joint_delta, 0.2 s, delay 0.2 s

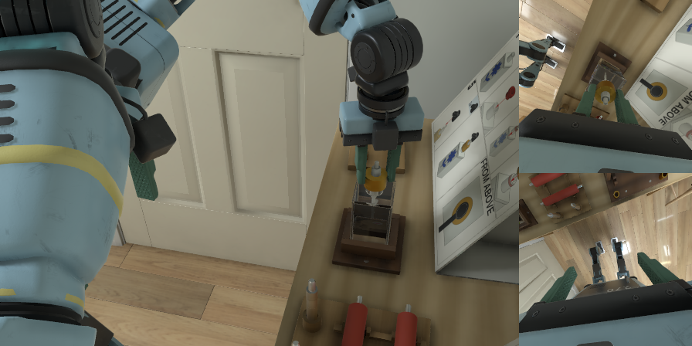R joints 131 12 -56 118 -61 115 -64, 296 -41 353, 0 0 -100, 0 -100 0, 110. L joints -6 133 21 113 116 -58 150, 466 350 150, 1 0 -100, 92 39 1, 34. Torso joints 365. Base. Camera 573 -315 704, -32 70 -64, 93 37 -6

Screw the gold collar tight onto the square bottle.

L491486517499488486391494 B500500500
